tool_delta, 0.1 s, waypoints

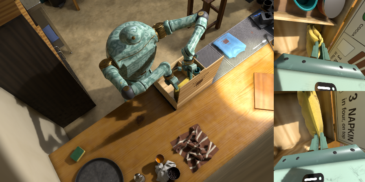R 61 1480 733, 34 90 -27, 54 -43 -73, 7. L 166 1482 808, 7 88 -48, 54 -44 -72, 8. Base. Camera 1650, -13 89 44, 99 15 0

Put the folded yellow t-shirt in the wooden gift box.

R499480505496500499498 L501479505496501502497 B500501500
